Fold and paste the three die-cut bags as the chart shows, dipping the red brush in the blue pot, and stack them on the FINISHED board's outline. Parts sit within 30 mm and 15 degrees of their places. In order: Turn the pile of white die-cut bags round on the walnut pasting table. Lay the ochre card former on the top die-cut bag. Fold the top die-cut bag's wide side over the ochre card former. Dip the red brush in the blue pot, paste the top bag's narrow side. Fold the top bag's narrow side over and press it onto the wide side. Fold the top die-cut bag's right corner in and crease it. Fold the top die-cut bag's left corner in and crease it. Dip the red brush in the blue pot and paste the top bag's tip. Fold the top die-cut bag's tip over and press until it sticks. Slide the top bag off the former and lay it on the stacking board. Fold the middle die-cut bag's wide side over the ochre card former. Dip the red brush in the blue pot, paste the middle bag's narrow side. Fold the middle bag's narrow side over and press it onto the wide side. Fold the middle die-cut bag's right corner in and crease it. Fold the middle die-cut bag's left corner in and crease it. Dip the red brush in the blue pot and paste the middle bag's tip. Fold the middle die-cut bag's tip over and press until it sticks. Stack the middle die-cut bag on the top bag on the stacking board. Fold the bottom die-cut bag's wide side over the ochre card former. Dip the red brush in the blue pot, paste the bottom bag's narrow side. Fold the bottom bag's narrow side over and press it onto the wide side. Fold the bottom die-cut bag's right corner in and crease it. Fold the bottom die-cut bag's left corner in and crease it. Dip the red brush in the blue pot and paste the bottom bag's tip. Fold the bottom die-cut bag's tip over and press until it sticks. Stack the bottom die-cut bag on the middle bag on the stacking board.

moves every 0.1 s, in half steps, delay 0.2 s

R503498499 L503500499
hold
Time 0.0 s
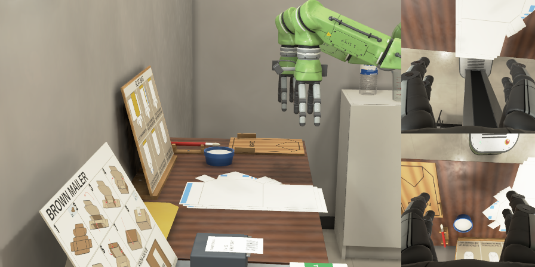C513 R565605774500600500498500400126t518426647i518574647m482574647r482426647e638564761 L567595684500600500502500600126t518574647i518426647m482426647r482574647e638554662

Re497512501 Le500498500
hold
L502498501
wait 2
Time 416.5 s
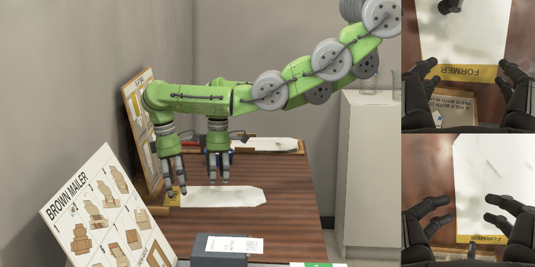C513 R509650714500600499509499400053t519465634i518535635m482535635r482465635e580587747 L481647695521598501503500400105t518560647i518440647m482440647r482560647e544578680

R519540502
R508524501
R503510499
hold
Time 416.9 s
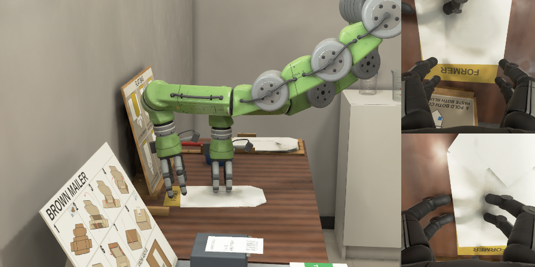C513 R512657714500600498504498400053t519465634i518534634m482534634r482465635e582590747 L481647695521598501503500400105t518560647i518440647m482440647r482560647e544578680

hold
hold
R504510502t500504497i500497497m500497497r500504497
R504514502t500505496i500496496m500496496r500505496
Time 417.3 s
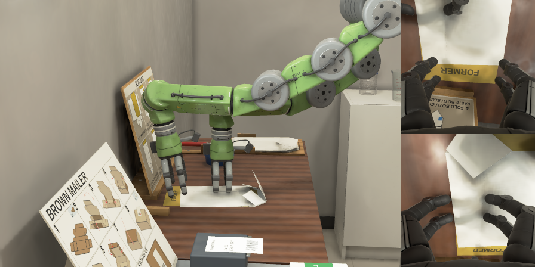C513 R512657714500600498504498400053t519465634i518534634m482534634r482465634e582590747 L481647695521598501503500400105t518560647i518440647m482440647r482560647e544578680

Ri500495497m500496497r500505497
Rt500498502i500496499m500496499r500499500
Ri500495500m500495500
Rt500498502i500499500m500498500r500501500
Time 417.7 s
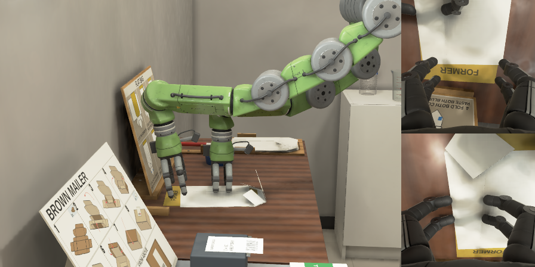C513 R512658714500600498504498400045t519469631i518530630m482530630r482469631e582590747 L481647695521598501503500400105t518560647i518440647m482440647r482560647e544578680

Rt500501500i500498499m500498499r500505498
Rt500503500i500496499m500496499r500508498
Rt500504500i500496499r500507498
Rt500505499i500494499m500495499r500506499
hold
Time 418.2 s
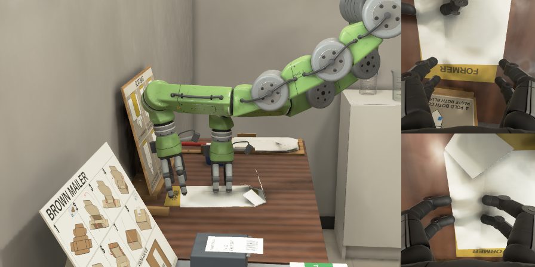C513 R512658714500600499504499400045t519468631i518529630m482529630r482470630e582590747 L481647695521598501503500400105t518560647i518440647m482440647r482560647e544578680

hold
R503502499503500499500e497504497 L503498499500502500500
R503498499506500501500e496502494 L504500502
R503494499508500501500e495498491 L504500502500502500500
R503492499506500501500e494494493 L504500502500502500500
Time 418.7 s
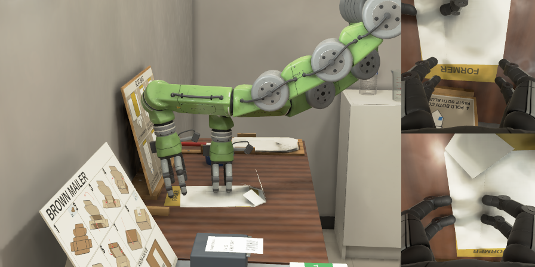C513 R512658714500600500504500400044t519469631i518529630m482529630r482470630e582591747 L481647695521598501502500400105t518560647i518440647m482440647r482560647e544578680

R503494499504500500500e495496496 L504500502500502500500
R502496501e497498497 L505500504500504500500
R502494501e498498499
R504490502500500500500 L503500503
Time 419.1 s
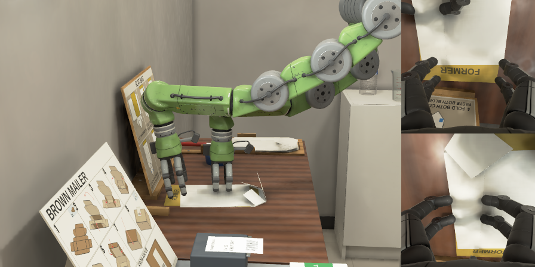C513 R512657714500600503504503400043t519469631i518528630m482528630r482470631e582590746 L481648695521598500501500400105t518560647i518440647m482440647r482560647e544578680

R513492501498500499500 L504500502500502500500
R520496500499500497500 L504500502500504500500
R515500500501498494500 L504506502
R506498501499500493500 L504514502
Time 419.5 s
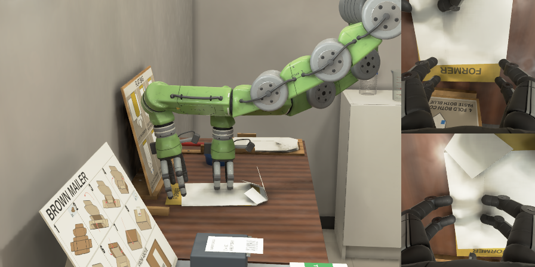C513 R514656714501600503504503400043t519469631i518528631m482528630r482470631e582590746 L482649696521598500499500400105t518560647i518440647m482440647r482560647e544578680

R500500500498500495500 L502518501
L503516499
R502500501501500498500 L503510499
R504498502 L504508500
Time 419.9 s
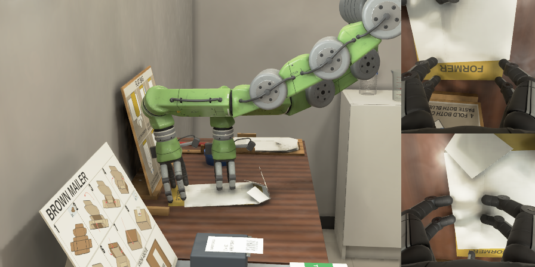C513 R515656714505600502505502400043t519469631i518528631m482528630r482470631e582589746 L481652696521598500498500400105t518560647i518440647m482440647r482560647e543577681

hold
hold
Lr500499500
hold
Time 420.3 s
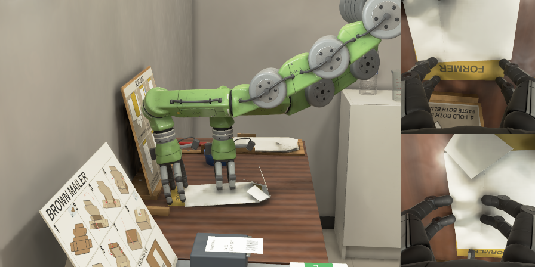C513 R515656714505600502504502400043t519469632i518528630m482528630r482470631e581589746 L481653696520598500498500400105t518560647i518440647m482439646r482561647e543577681

hold
R508498501 L507504499
R517498501 L507506499
R520498500 Lm500501501
R522498501 Lr500498501
R539498502
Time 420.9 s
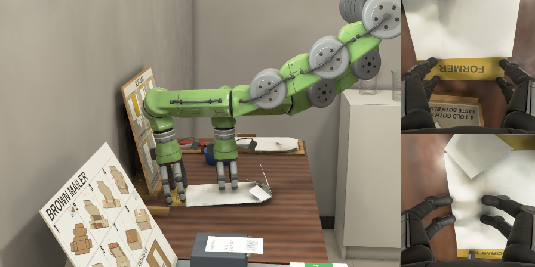C513 R517656714505600502504502400043t519469632i518528630m482528630r482470631e583590746 L481653696520598500498500400105t518560647i518440647m482439646r482561646e543577681

R556498503
R564498505
R566498504
R565498503 Lr500497501
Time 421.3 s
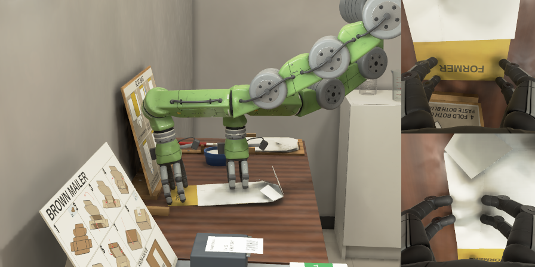C513 R526655714505600502504502400043t519469632i518528630m482528630r482470631e589592749 L481653696520598500498500400105t518560647i518440647m482439647r482561646e543577681

R565498503
R564498505 Lm500501500
R565498503
R565498503502498501500
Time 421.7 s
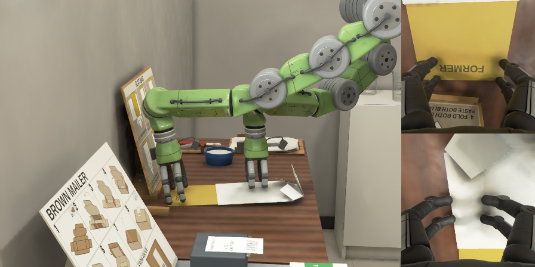C513 R538655715505600502504502400043t519469632i518528630m482528630r482470631e601593753 L481653696520598500498500400105t518560647i518440647m482439647r482561647e543577681

R565496503
R565498503e543504526
R566498504e542504528
R565498503e540500529 Lm500502501r500496501
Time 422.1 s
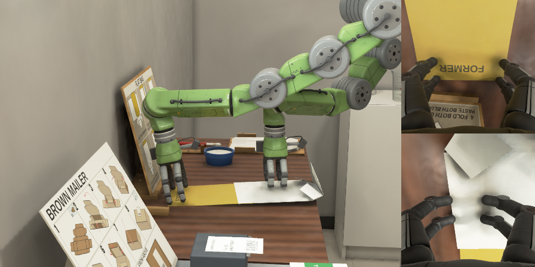C513 R553654716504600503504503400043t519469632i518528630m482528630r482470631e611594759 L481653696520598500498500400105t518560647i518440647m482439646r482561647e543577681

R563498502e535496529
R552500502
R539500502
R530500501
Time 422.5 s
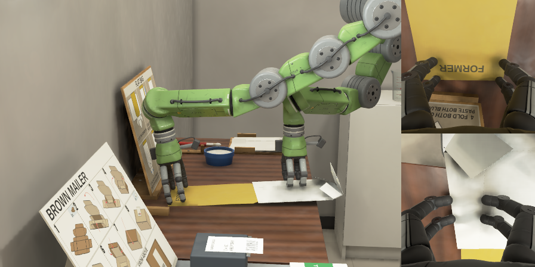C513 R566654716504600503504503400043t519469632i518528630m482528630r482470631e620594765 L481653696520598500498500400105t518560647i518440647m482439647r482561647e543577681

R528500502500500500500
R517498501 Lr500495500
Lm500502500
hold
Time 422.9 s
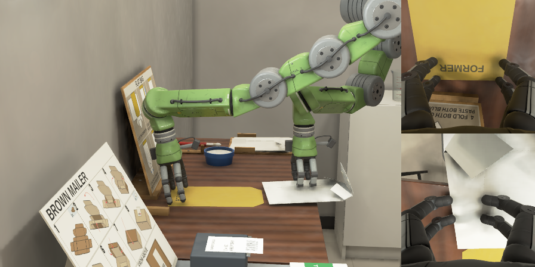C513 R572654716504600503504503400043t519469631i518528631m482528630r482470631e624593769 L481653696520598500498500400105t518560647i518440647m482439647r482561647e543577681

Lr500496501
hold
R502500501 Lm500503501
L504496500t500495500i500504500m500507501r500491501
L504480500t500489500i500510500m500512501r500486501
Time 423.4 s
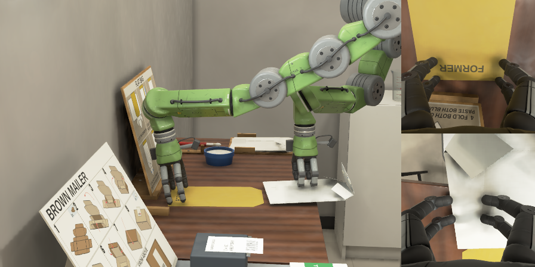C513 R572654716504600503504503400043t519469631i518528631m482528631r482470631e624593769 L481653696520598500498500400105t518560647i518440647m482439646r482560646e543577681

L509470484500500500500t500489500i500511500m500512500r500488500
L515470456499500502500i500511499m500511499r500489496
R501498498 L522476436501500503500t500496500i500511496m500511494r500489491
R497494497 L523480429501500503500t500496500i500512491m500512489r500487485
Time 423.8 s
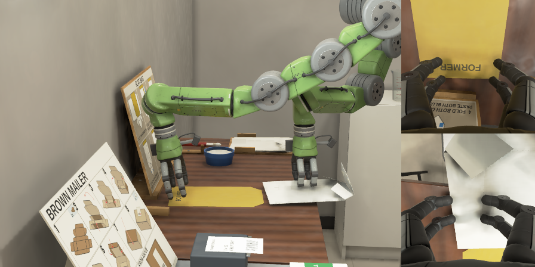C513 R572654717504600503504503400043t519469631i518528631m482528631r482470631e624593769 L482649694520598500498500400085t518550647i518449647m482451647r482547647e544579680

R491492496 L524482432499500502500t500494497i500513486m500513486r500488488
R486488498499502502500 L525482435498500504500t500492493i500512488m500511490r500489493
R476490496501504503500 L530486439t500491490i500511493m500510495r500491498
R460494491500506504500 L537490442499500502500t500488487i500509497m500508498r500496499
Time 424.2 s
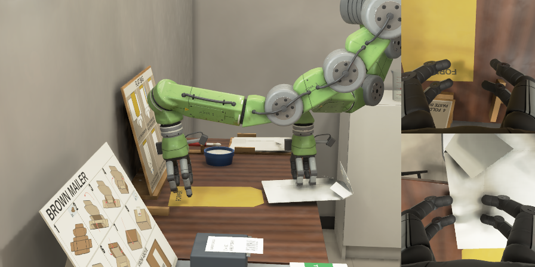C513 R571653716504600503504503400043t519469631i518528631m482528631r482470631e624593768 L486645681518598500498500400065t518545646i518464638m482465636r482532633e551586673

R446500489500506504500 L544492447499500502500t500489490r500496499
R440502488500506504500 L548496452499500502500t500492494
R435500493500504504500 L553500456499500502500t500494499
R428500498 L557502460499500502500t500503502i500504499m500504499r500496499
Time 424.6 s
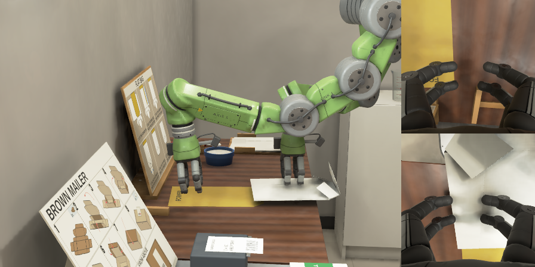C513 R561652714502600503500503400043t519469631i518528631m482528631r482470631e619593764 L494643667515599500498500400037t518529631i518476631m482476631r482524630e560592667

R427500502 L562504464499500502500t500496498i500510496m500510496r500491496
R427500502 L563504467499500502500t500498499i500501500m500501500r500499500
R427500502 L566504475499500502500t500496499i500497501m500497501r500503501
R425500501 L566506484499500502500r500505502
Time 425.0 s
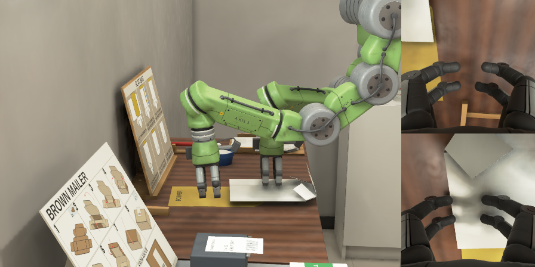C513 R546652713501600503499503400043t519469631i518528631m482528631r482470631e609594757 L506643659512599500498500400027t518526630i518482628m482482629r482518628e572597664

R425500501 L569506494501500503500i500497501m500497501r500503501
R425500501 L568506500499500502500
R427500502 L569506507499500502500m500499500
R433502503 L569506513499500502500
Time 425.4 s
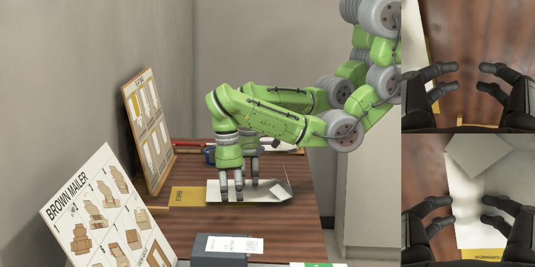C513 R531653714501600503499503400043t519469631i518528631m482528631r482470631e597592751 L518644656510600500498500400030t518523630i518478630m482478631r482522630e587601664

R445504501 L570506520501500503500
R460506502 L568506524501500503500
R473506501 L565506531499500502500
R482506501 L559506540499500502500
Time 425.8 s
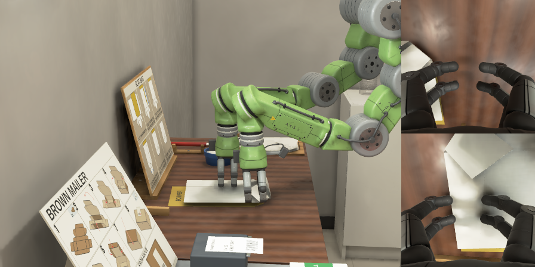C513 R515654714501600503499503400043t519469631i518528631m482528631r482470631e585589747 L535646659507600500498500400030t518523630i518477630m482477631r482522630e602604665

R490506502 L553504548501500503500
R497510501502502501500 L549504553501500503500
R502512501 L544504557501500503500
R502508501497500501500 L541504560501500503500
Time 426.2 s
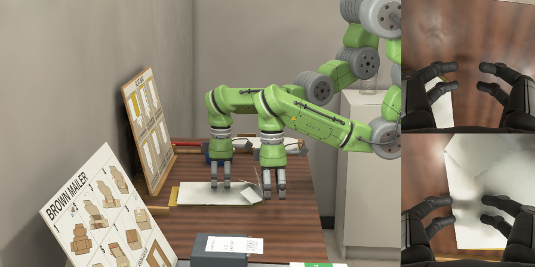C513 R512655714501600503499503400043t519469631i518528631m482528631r482470631e581588746 L547647667504600500498500400030t518523630i518477630m482477631r482522630e616606666

L532502550
R502502501497500501500 Le519470491
L504500506
R502500501 Le509472500
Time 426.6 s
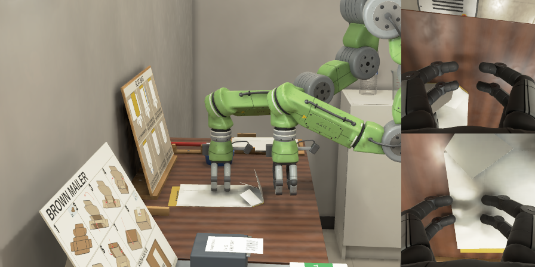C513 R512657714500600502498502400043t519469631i518528631m482528630r482470631e581589746 L554648678503600499498500400030t518523630i518477630m482477631r482522630e624607664

Le510472498
Le510472498
hold
hold
hold
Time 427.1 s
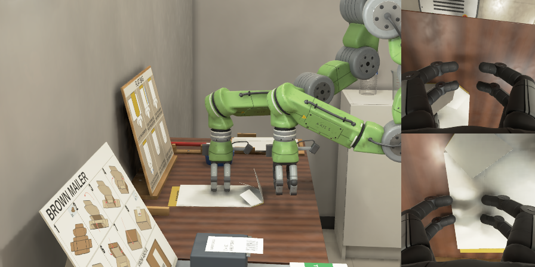C513 R512657714500600501498501400043t519469631i518528630m482528630r482470631e581589746 L554648678503600500498500400030t518523630i518477630m482477631r482522630e624607663

L495502531
L487504558
L482506564
L476506553
L466506533
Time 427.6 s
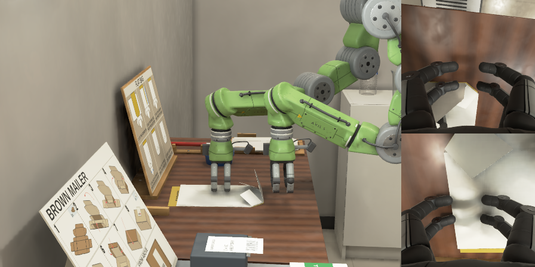C513 R512657714500600502498502400043t519469631i518528630m482528630r482470631e581589746 L552648686503600500498500400030t518523630i518477630m482477631r482523630e621608663

L458508514
L456512504
L458514501
L462516501
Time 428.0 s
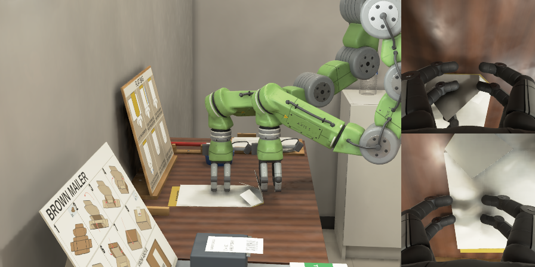C513 R512657714500600501498501400043t519469631i518528630m482528630r482470631e581589746 L545650691503600500498500400030t518523630i518477630m482477631r482523630e612609666

L469518501
L476520500
L482518501
L491514500
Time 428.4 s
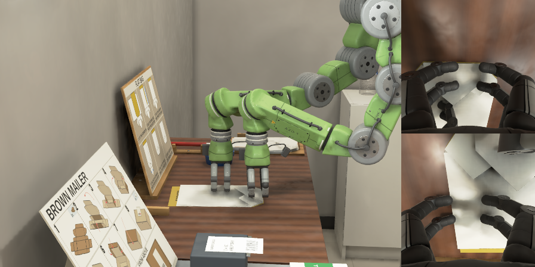C513 R512657714500600501498501400043t519469631i518528630m482528630r482470631e581589746 L536654692503600500498500400030t518523630i518477630m482477631r482523630e606610668

L499512502
L502512501499500502500
L503514499
Lm500499502r500500502
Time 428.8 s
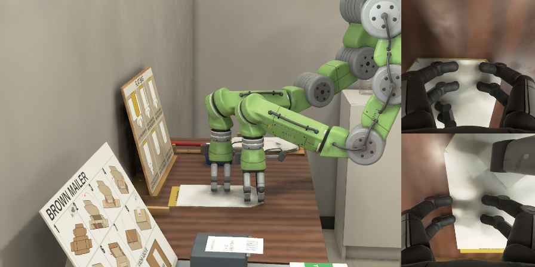C513 R512657714500600501498501400043t519469631i518528631m482528630r482470631e581589746 L534657692503600500499500400030t518523630i518478630m482478629r482523629e604611669

Li500499501
Lm500498503
Lt500499501i500499502r500501503
hold
Lm500498503
Lt500500501i500498502m500498503
Lm500498504
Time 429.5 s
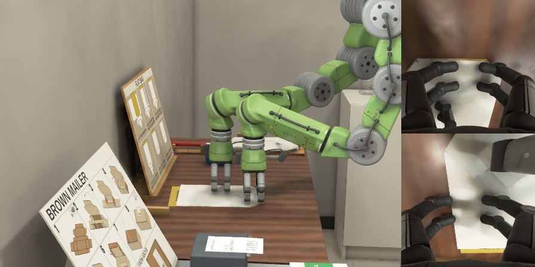C513 R512657714500600501498501400043t519469632i518528631m482528630r482470631e581589746 L534657692501600500498500400029t518523630i518478630m482478630r482523630e604611668

Lm500497504r500502503
Lt500500501
Li500498502r500502503
Lt500500501
Lm500496504
Lr500502503
Li500497502r500502504
Lr500503504
hold
Lm500495504
Lt500501501
hold
hold
Li500497502r500504504
hold
Lm500494504
Lt500501500r500505503
hold
hold
Li500496502
hold
Lm500493505r500506504
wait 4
Lm500492505
Lr500507504
Lt500501500i500495501
hold
hold
Lm500491505
Li500498502
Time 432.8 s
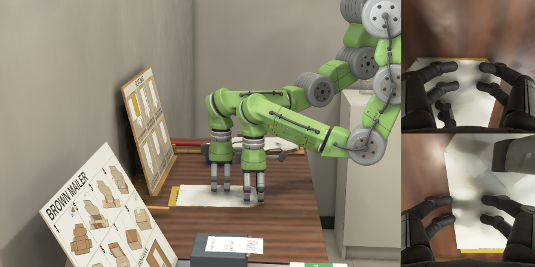C513 R512657714500600501498501400043t519469632i518528631m482528630r482470631e581589746 L534657692501600500498500400032t518524631i518476631m482478630r482522630e604611668

hold
Lt500499500i500499502r500508504
hold
Li500500502
Lm500490505
hold
Li500500501
hold
Lr500508504
Li500501501m500489505
hold
hold
hold
hold
Li500501501
Lm500489505
hold
Li500501501
hold
hold
Li500501501m500489505
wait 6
Li500501500r500508505
hold
hold
hold
hold
hold
L505514498
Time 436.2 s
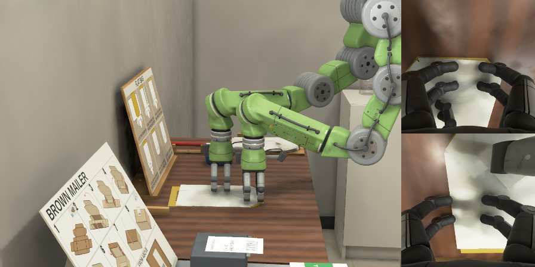C513 R512657714500600501498501400043t519469632i518528631m482528630r482470631e581589746 L534657692501600500499500400029t518523631i518478631m482477630r482523631e604611668

L505512498
L505510498
L505508498
L505506498i500499500m500490505
hold
Lm500492504r500507503
L506506501
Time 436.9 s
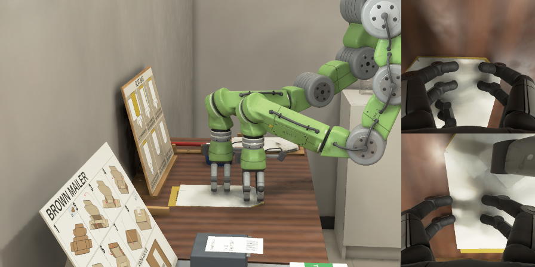C513 R512657714500600501498501400043t519469632i518528631m482528630r482470631e581589746 L533657692501600500498500400029t518523631i518477631m482475632r482524632e604611668

Lm500493504
Lm500494503r500503501
Lm500495503
L505506498r500501500
Lm500496503
R502498501 L504504500m500497502r500500499
Lr500499499
Lm500498502r500497499
